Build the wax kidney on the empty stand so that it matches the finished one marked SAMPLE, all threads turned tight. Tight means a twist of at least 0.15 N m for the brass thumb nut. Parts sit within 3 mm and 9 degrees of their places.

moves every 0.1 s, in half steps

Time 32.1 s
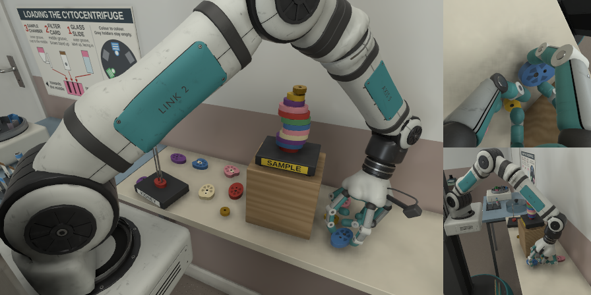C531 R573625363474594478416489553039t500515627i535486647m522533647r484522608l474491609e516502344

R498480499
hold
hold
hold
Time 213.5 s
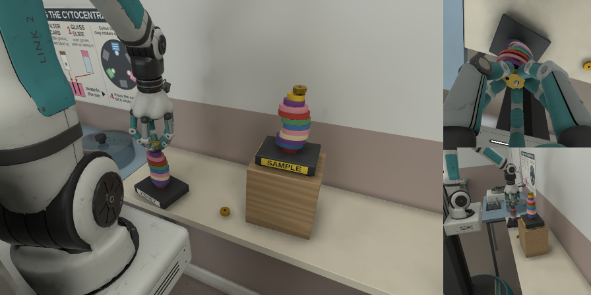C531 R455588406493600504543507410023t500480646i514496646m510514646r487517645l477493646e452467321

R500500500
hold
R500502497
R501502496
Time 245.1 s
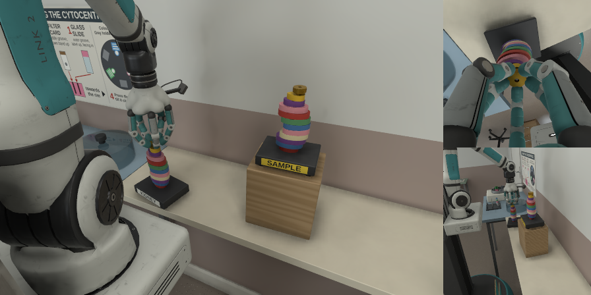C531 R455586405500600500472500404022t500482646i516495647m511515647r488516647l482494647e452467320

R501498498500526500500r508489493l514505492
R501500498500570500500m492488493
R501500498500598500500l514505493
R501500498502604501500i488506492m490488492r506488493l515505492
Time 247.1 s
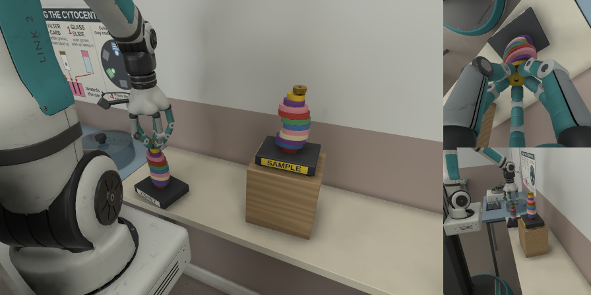C531 R454586405500600500566500575020t500482646i515494646m511513646r490515646l483494647e452467321

R504500498500606500500
R504500498500606500500i484510489m488486490r506485491
R504500498500606500500
R504500498500606500500
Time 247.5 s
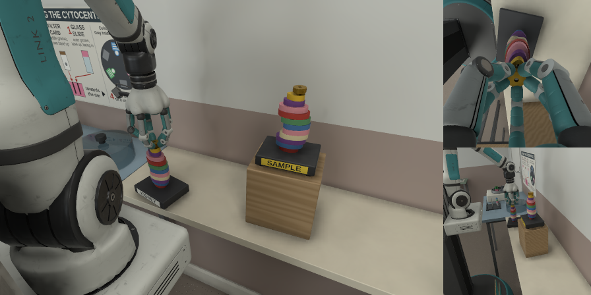C531 R454586405500600500599500515020t500482646i515494646m510514646r489515646l483493647e452467321

R504500498500606500500
R504500498500606500500
R503500497500606500500
R503500497500606500500
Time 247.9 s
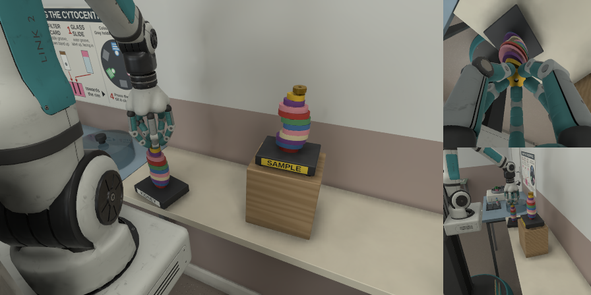C531 R455586406500600500580500441020t500482646i515495646m510514646r488515646l483493647e452467321

R503500497500606500500t500512493i484508490m490485490l518508489
R503500497500592500500
R503500497500554500500
hold
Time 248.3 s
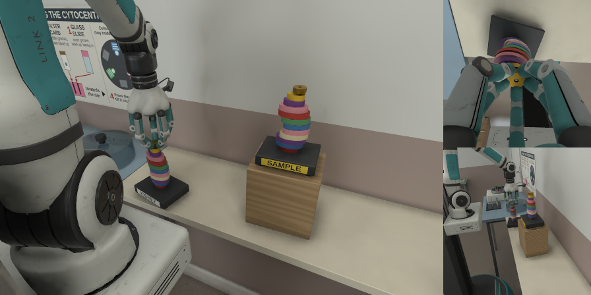C531 R455586405500600500521500402020t500483645i515495646m510514646r488515646l483494647e452467321

hold
Rt500511494i486507491m492486491r507486492l517507490
Rt500505498i494503497m496493497r503493497l508503497
Rt500499500i500500501m499500500r500500501l500500501
Ri501500500m500501500r500501500l499500500
Rr500501499
R501500498500492500500t500500499i501500499m501501499r499501499l500500499
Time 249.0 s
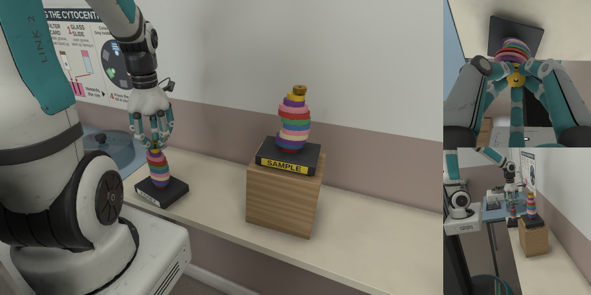C531 R455586405500600500520500402023t500480646i516494647m510515647r487516647l481493648e452467321

R501498498500456500500t500498499i502500499m501501499l499500499
R500496497500418500500t500496500i505499500m503504500r497503500l496499499
R500496497500398500500t500496500i504499500r498502500l496499499
R501498498502394501500t500498500m502502500
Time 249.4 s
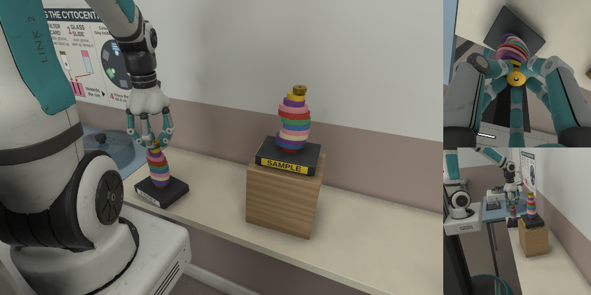C531 R455586405500600500558500418029t500478646i519493646m512518646r486518646l479492647e452467321

R501500498502394501500t500499500i503499500m502502500r500501500l498500500
R501498498500396500500t500499501
R501498498500394500500i502500501r500501500
R501498498500394500500
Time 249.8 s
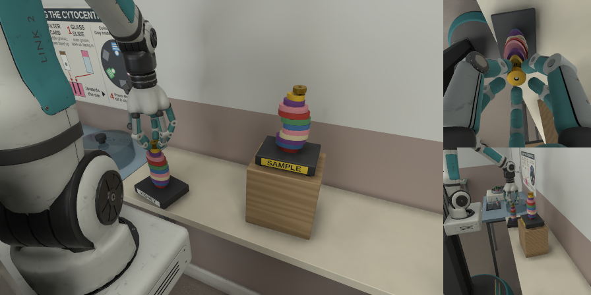C531 R455586405500600500600500494033t500475646i523492646m514520647r485519646l476492646e452467321

R501500498500394500500
R501498498500394500500i501500500
R501498498502396501500
R501498498502396501500
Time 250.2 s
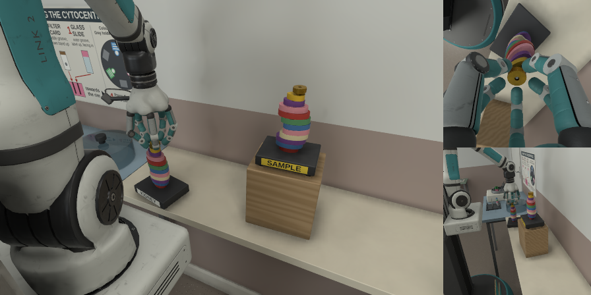C531 R455586405500600500581500559034t500475647i523493647m515520647r485520646l476492646e452467320

R501500498500394500500
R501500498500394500500
R501498498500394500500
R501498498500394500500
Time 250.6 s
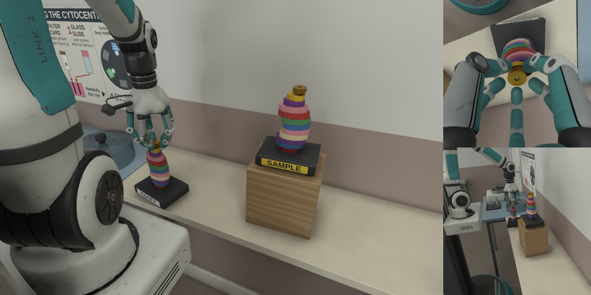C531 R455586405500600500516500599034t500475647i524492647m515520647r485520646l476492646e452467320

R501498498500394500500
R501500498500394500500
R501500498501394498500
R501498498501394498500
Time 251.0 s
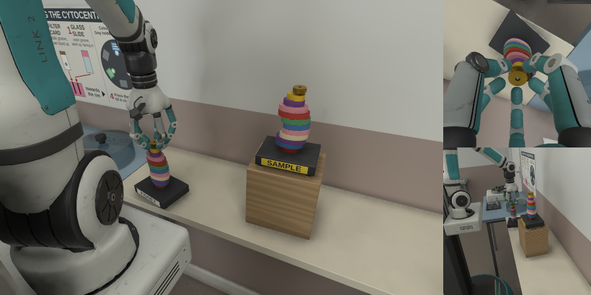C531 R455586405500600500433500574034t500475647i524492647m515520647r485520646l476492646e452467321

R503498497500396500500
R503498497500396500500
R501498498500394500500
R501498498500394500500
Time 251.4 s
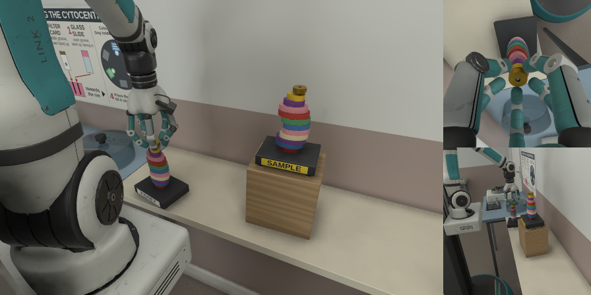C531 R455586405500600500400500505034t500475647i524492647m515520647r485520646l476492646e452467320

R501500498500394500500
R501500498500394500500
R501498498500394500500
R501498498500394500500
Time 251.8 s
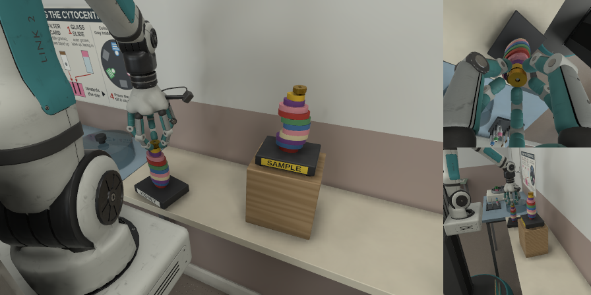C531 R455586405500600500426500433034t500475647i524492647m515520647r485520646l476492646e452467321

R501498498500396500500
R501500498500422500500
R501500498502464501500
hold
